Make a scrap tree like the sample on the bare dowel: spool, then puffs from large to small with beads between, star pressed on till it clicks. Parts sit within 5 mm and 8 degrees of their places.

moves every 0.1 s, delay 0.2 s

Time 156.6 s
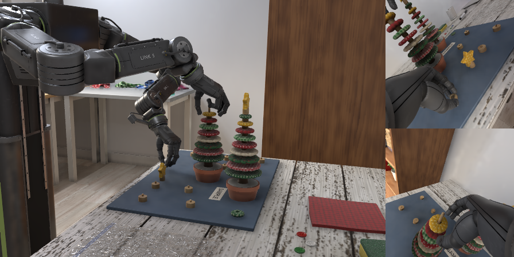C512 R516546525499594533600500505042t512512605i520566605m505567606r492534555l482532550e436514463 L484590551496599489420504560008t512472604i520452605m505450606r492466551l482467547e482528642

R494534445488509499500t500501500i500499500m500499500r500499500l501500500 L521444486e514468493
R496539447487509499500 L522443486e513466491
R500541449487509499500i500501500r500500501l500500501 L521443486e512465491
R505541450490508499500 L521443486
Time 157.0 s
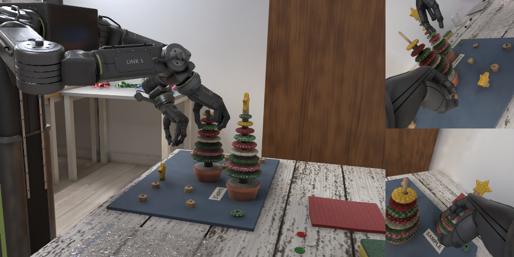C512 R516554505502597522600499496036t512515604i520564605m505564605r492534555l482533549e428512457 L491572547496599489420504560008t512472604i521452605m505450606r492465551l482466546e487517641

R511541450494505500500 L521443486
R518541451 L522443486
R523541453 L522443486
R527541454 L526449484e505470487
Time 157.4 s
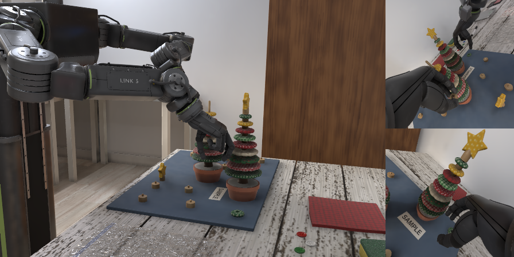C512 R519569486504599512599498488038t512514605i520565605m505564605r492534555l482533550e424516455 L499552542496599489420503560008t512472604i521452605m505450606r492465551l482466546e490505638

R529540455 L532459481
R524532464 L533476479
R514518479 L529494482
L519504489
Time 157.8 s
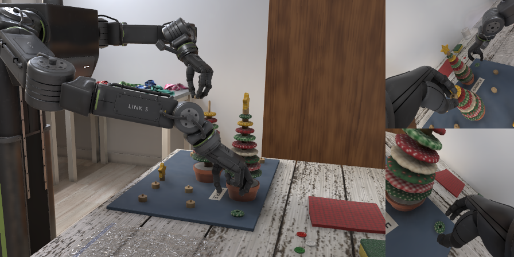C512 R527582472503599512599499488038t512514605i520565605m505564605r492534555l482533550e430521462 L507536537495599489420503561008t512472604i521452605m505450606r492465551l482466546e492495633

L509505495
hold
hold
Lt502493499i499504499
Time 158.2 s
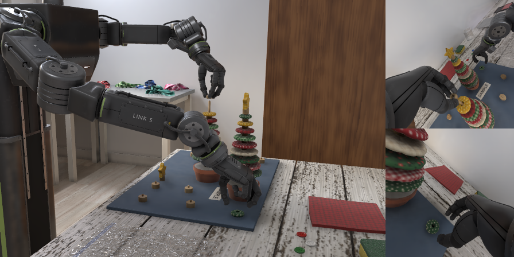C512 R531587466503599512599498488038t512514605i520565605m505564605r492534555l482533550e434523466 L516535532495599489420503561008t512472604i521452605m505450606r492465551l482466546e493495628

hold
R499499501 Lt502494499i499503499
L499500501
Lt500494498
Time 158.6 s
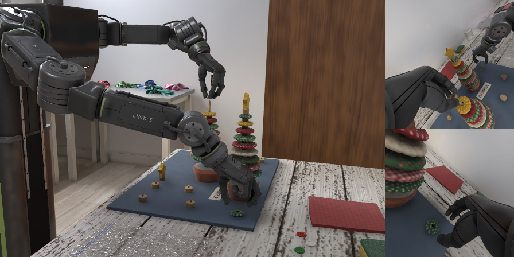C512 R531587466504599511599498488038t512514605i520565605m505564605r492534555l482533550e434523466 L516535532496599489420503560008t513472605i521452606m505450606r492465551l482466546e493495627

hold
hold
hold
L499500502
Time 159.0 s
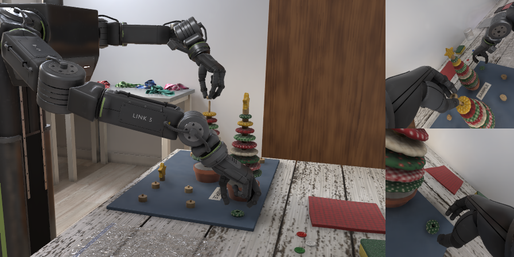C512 R531587466504599511599498488038t512514605i520565605m505564605r492534555l482533550e434523466 L516535532496599489420503560008t513472605i520452606m505451606r492465551l482466546e493495627

L499502502
L499504502
L499505501
L499506501
L499507501
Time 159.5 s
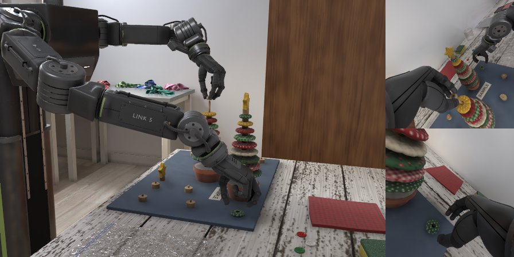C512 R531587466504599511599498488038t512514605i520565605m505564605r492534555l482533550e434523466 L516536532496599489420503560008t513472605i520452606m505451606r492465551l482466546e493496628

L499507501
L499506501
L499506501
L499506501
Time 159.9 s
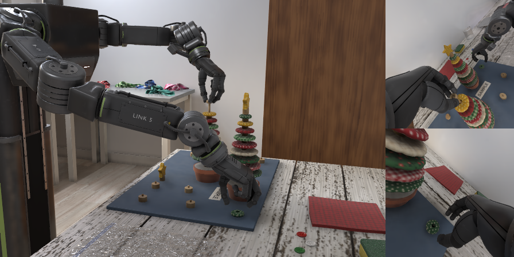C512 R531587466504599511599498488038t512514605i520565605m505564605r492534555l482533550e434523466 L516539532496599489420503560008t513472605i520452606m505451606r492465551l482466546e493497628

L499507501
L499507501
L499506501
L499506501
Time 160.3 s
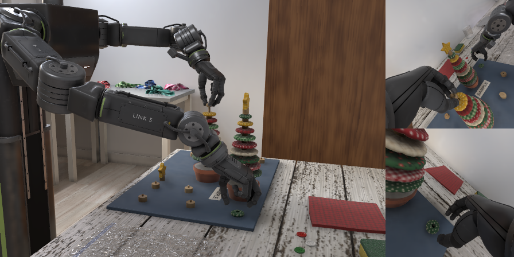C512 R531587466504599511599498488038t512514605i520565605m505564605r492534555l482533550e434523466 L516541532496599489420503560008t513472605i520452606m505451606r492465551l482466546e493498628

L499506501
L499505501
hold
hold
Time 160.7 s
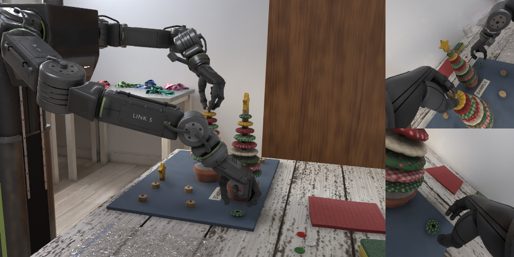C512 R531587466504599511599498488038t512514605i520565605m505564605r492534555l482533550e434523466 L516544532496599489420503560008t513472605i520452606m505451606r492465551l482466546e493500628

hold
R499507507 L499500500t500495499i499503499m500502499
R499515512 Lt500498500i500501500m500501500
R500518514e507506512 Lt500501500i500499500m500499500
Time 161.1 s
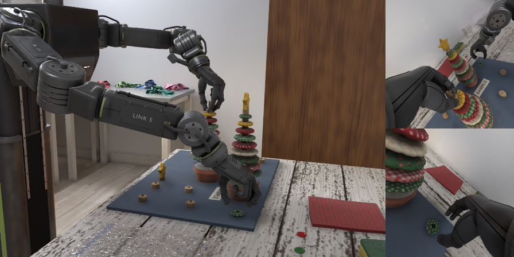C512 R531587466504599511599498488038t512514605i520565605m505564605r492534555l482533550e434523466 L516544532496599489420503560008t513472605i520452606m505451606r492465551l482466546e493500628

R500515511 L500500501t500501500i500498500m500499500
R500510506 Lt500502500i500498500m500498500
R499506504t500503500i500498500m500497500 Lt500502500i500497500m500497500
R499503502t500505500i500495500m500495500 Lt500505500i500493500m500494500r500500501l500500501
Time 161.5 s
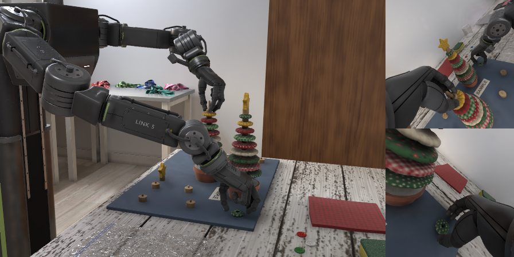C512 R531593470504599511599498488038t512514605i520565605m505564605r492534555l482533550e436525469 L516545532496599489420503560011t513474605i520450606m505449606r492465551l482466546e493500628

Rt500505500m500495500 Lt500507500i500492500m500493500r500500502
Rt500505500i500496500m500495500 Lt500504500
Rt500504500i500496500m500495500 Ll500500501
Rt500499500i500496500m500499500 Li499499500r500500502l500500501
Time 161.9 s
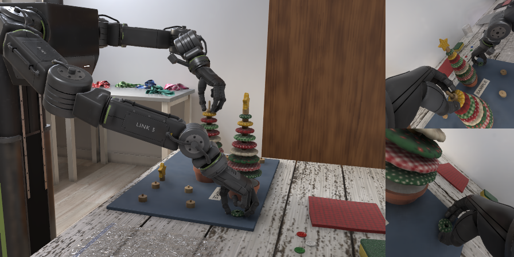C512 R532594471504599511599498488030t512518605i520560605m505560606r492534555l482533550e436526470 L516545532496599489420503560023t512479605i521443606m505443606r492465552l482466547e493500628

Rt500499500i500495500 Ll500500501
Rt500505499i499500500m500497499 Lr500501503l501501503
Rt501511498i499499499m500495498r500500498l500500498
Rt501508499i499501500m500496499
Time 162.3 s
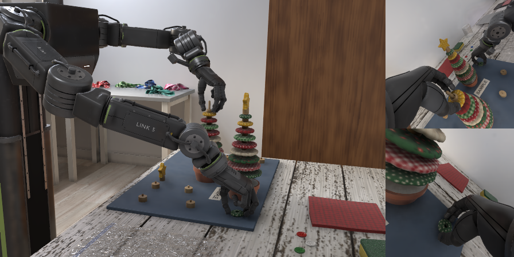C512 R532594471504599511599498488028t512517605i520557605m505559606r492534555l482533550e436526470 L516545532496599489420503560026t512480605i520442606m505441606r492465554l482466548e493500628

R498497502t501508499i500498500r500500497 L501498504
R496483506500499500500m500496499l501500498 L510491519
R493466512500497500500i500496499r500500498 L519486537499499500500e496491532
R488451521500495499500t500507498m500495498r500500498l501500498 L515494553497498502500
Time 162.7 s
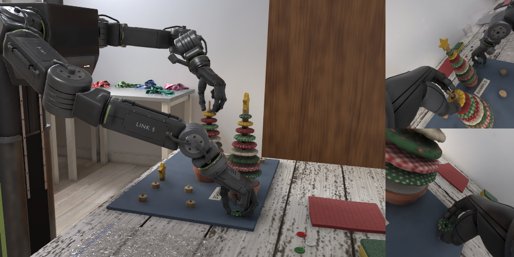C512 R531594471504599511599498488026t513520605i520559606m505559606r492534553l482533548e436526470 L517545533496599489420503560026t512480605i520442606m505441606r492466556l482467550e493500628

R483445530500493500500t500508498r500500498l500500498 L504507561496496504500
R480443535500492500500t500509498m500494498r500500498 L494520564495495505500
R480443536500491500500t500510498r500500498l500500498 L489525563495495505500
R480443536500491500500m500495499r500501498l500501498e492477486 L487528562495495505500
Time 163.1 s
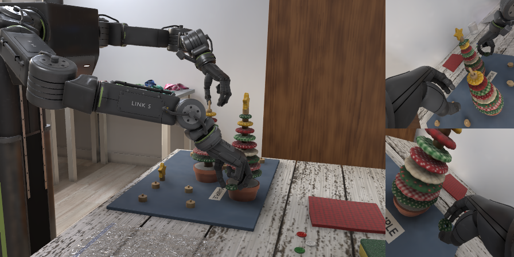C512 R527578478504599511600497494026t513520604i520558605m505558605r492534551l482533546e431520462 L521544551494599485418504558026t512480605i520442606m505441606r492466556l482467550e490499643

R480443535500491501500e495476489 L486528561495495506500
R480443535501491501500e497475491 L486529562495494506500
R481444536501491501500i499496499r499501499l500501499 L486529562495494506500
R484445539501491501500 L487528562495494505500
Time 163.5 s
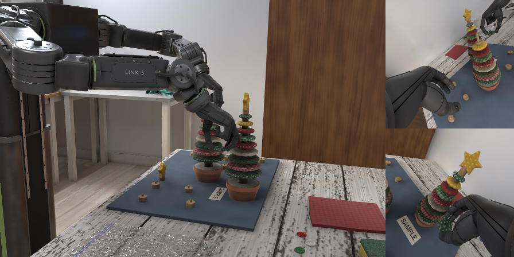C512 R520558490503599511600497504026t512520604i520558605m505559606r492534549l482534544e426512456 L516553572489597478415503552026t512480605i520442606m505441606r492466556l482467550e479503664

R488448542500491501500 L487526558495495505500
R500457548500490501500 L491518540
R509468555501491501500m500494498r500501499 L495509520
R510481560501493501500
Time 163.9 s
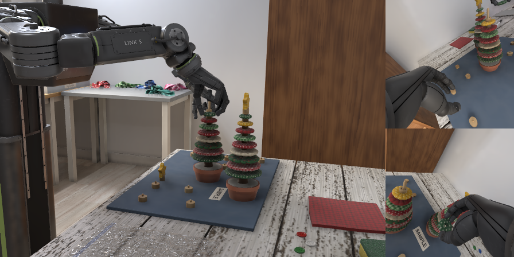C512 R515540504501599511599497514026t512520604i520558605m505559606r491535548l482535543e427505455 L511563593485594471411501546026t512480605i520442606m505441606r492466556l482467550e463503680

R504491562
R497500553500498499500e523500521
R493507539500499499500e515502515 L498499500500500500500
R494507522
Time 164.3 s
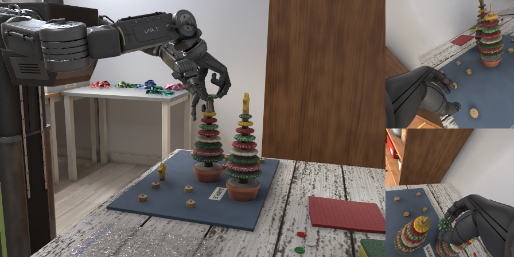C512 R518533525499599512598498522026t512520604i520558605m505559606r491536547l482535543e438502463 L511565596485594470411500546026t512480605i520442606m505441606r492466556l482467550e460502682

hold
L499499498
hold
hold
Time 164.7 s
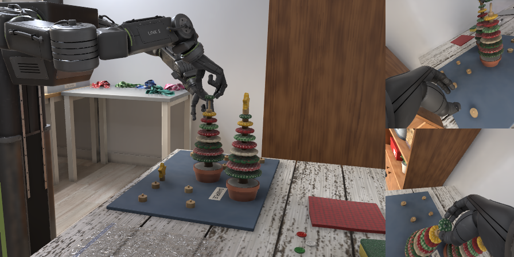C512 R516535533500599512597497523026t512520604i520558605m505559606r491536547l482535543e442503467 L510565596484594470411500546026t512480605i520442606m505441606r492466556l482467550e459502682

hold
hold
R498500498
L498500498
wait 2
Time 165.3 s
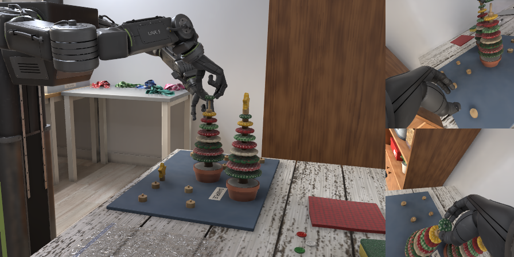C512 R516536533500599512597497523026t512520604i520558605m505559606r491536547l482535543e442503467 L510565596484594470411500546026t512480605i520442606m505441606r492466556l482467550e460502682

L499499500
hold
hold
R499500499
R499501498
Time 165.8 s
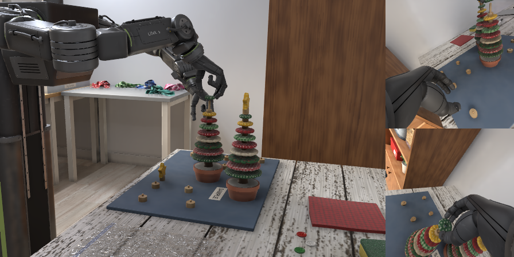C512 R516536533500599512597497523026t512520604i520558605m505559606r491536547l482535543e442503467 L510565596484594470411500546026t512480605i520442606m505441606r492466556l482467550e460502682

R499503498
R499504498
R498505499
R498506499
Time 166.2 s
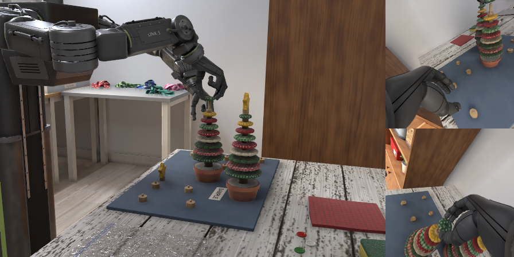C512 R516536532500599512597497523026t512520604i520558605m505559606r491536547l482535543e442503467 L510565596484594470411500546026t512480605i520442606m505441606r492466556l482467550e460502682

R498506499
R499507499
R499507499
R499507499
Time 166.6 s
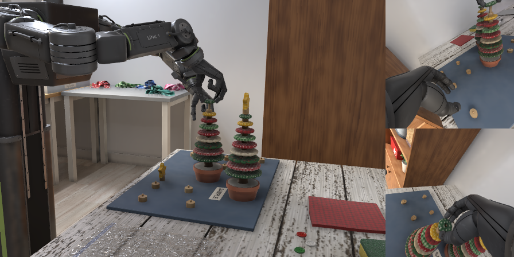C512 R516539532500599512597497523026t512520604i520558605m505559606r491536547l482535543e442504467 L510565596484594470411500546026t512480605i520442606m505441606r492466556l482467550e460502682

R499506500
R499506500
R498505500
R498503499
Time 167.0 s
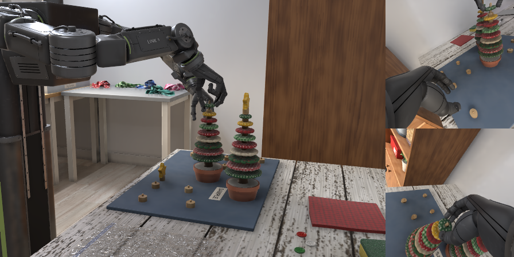C512 R516541532500599512597498523026t512520604i520558605m505559606r491536547l482535543e441506467 L510565596484594470411500546026t512480605i520442606m505441606r492466556l482467550e460502682

hold
R499500499
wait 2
R499500500t500507499i500498500m500496499
Rt500502500i500499500m500499500
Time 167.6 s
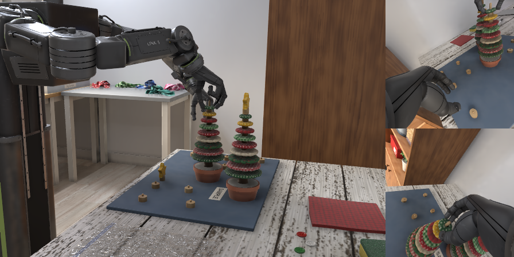C512 R516543532500599512597497523026t512520604i520558605m505559606r491536547l482535543e441507467 L510565596484594470411500546026t512480605i520442606m505441606r492466556l482467550e460502682

Rt500499500i500501500m500501500
R498500499t500499500i500501500m500502500
Rt500498500i500502500m500502500
Rt500498500i500503500m500503500
Rt500494500i500506500m500506500r500500501l500500501
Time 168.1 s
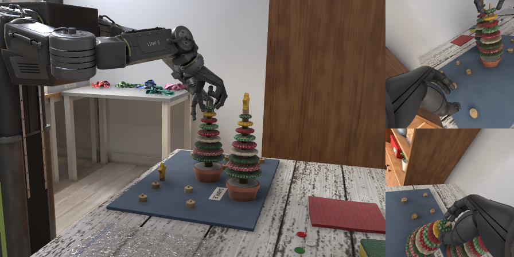C512 R516543532500599512597497523029t512518605i520559605m505560606r491536547l482535543e441507467 L510565596484594470411500546026t512480605i520442606m505441606r492466556l482467550e460502682

Ri500506500l500499503
Rr500498505
Rr500499503l501499505
R499498496r500497504l500500503
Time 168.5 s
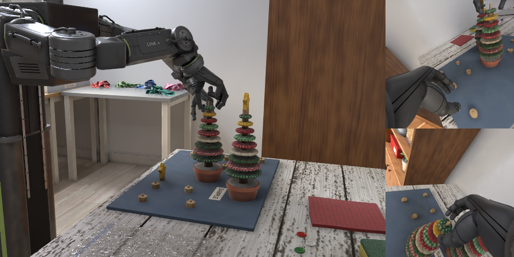C512 R516543532500599512597497523040t512513605i520565605m505566606r491536548l482534544e441507467 L510565596484594470411500546026t512480605i520442606m505441606r492466556l482467550e460502682

R502490480m500500499r500498503
R500482467500501500500t500505500i500497500m500495499r500500504l500499503
R484484468500506500500i500495500m500494500r500501503l501499502
R465494479501512500500t500506500i500495500m500495500
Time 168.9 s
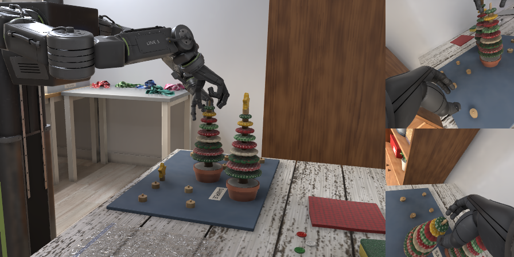C512 R517541528500599512597498522041t512512605i520566605m505566605r492533553l481534548e440506466 L510565596484594470411500546026t512480605i520442606m505441606r492466556l482467550e460502682

R457514492501515501500t500502500i500499500m500499500e475505481
R457531498501516501500t501506499i500497500m500497499r500500499l500500499
R460543502500516502500t500501500i500498500m500499500r500500501l500500501
R462546502500516501500t500504499m500498500r500500499l500500499
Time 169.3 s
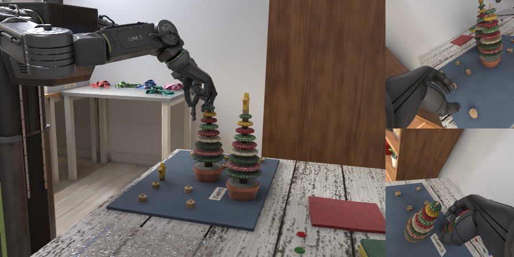C512 R506541521502599512600497509031t512518605i520562605m505561605r492534555l482533550e432505458 L510565596484594470411500546026t512480605i520442606m505441606r492466556l482467550e460502682

R463547502501516501500t500499500m500500501r500500501l500500501
R463547502501516501500
R464547502501516501500e486527502
R467546504500515501500e489527505
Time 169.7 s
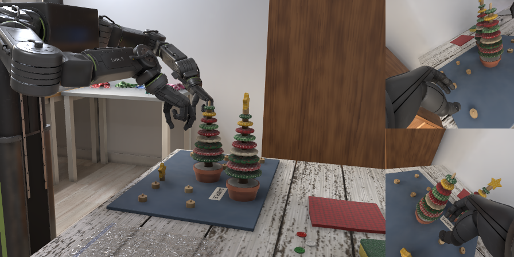C512 R494558522503599513599499489027t513520604i520560605m505560605r492534555l482533550e426513456 L510565596484594470411500546026t512480605i520442606m505441606r492466556l482467550e460502682

R476544508500511501500e495526509
R486539511500507501500e500523511
R494525508
R497511504500501500500
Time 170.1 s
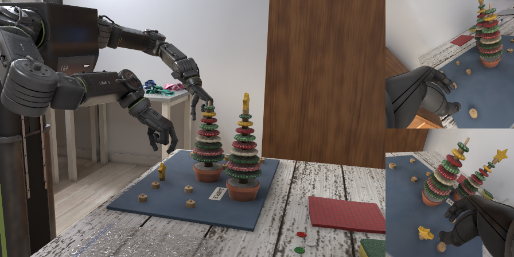C512 R483574523504599513596500473028t513519604i520560605m505560606r492534556l482533551e421523457 L510565596484594470411500546026t512480605i520442606m505441606r492466556l482467550e460502682

hold
hold
hold
hold
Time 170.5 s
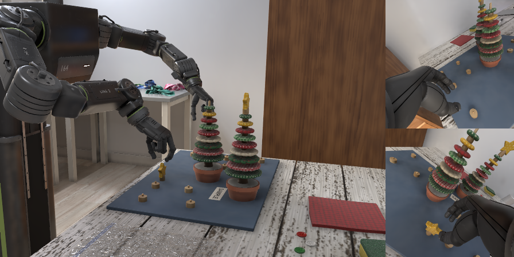C512 R482578525504599513596500471028t513519604i520560605m505560606r492534556l482533551e422527459 L510565596484594470411500546026t512480605i520442606m505441606r492466556l482467550e460502682

hold
R500500500
R501500500
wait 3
R499509503500499500500
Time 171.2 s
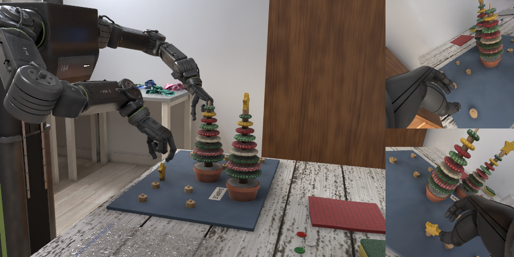C512 R483579525504599513596500471028t513519604i520560605m505560606r492534556l482533551e422527459 L510565596484594470411500546026t512480605i520442606m505441606r492466556l482467550e460502682

R500519507500498500500
R501525508
R501523507
R500515503
R499508502t500502500i500497500m500496499
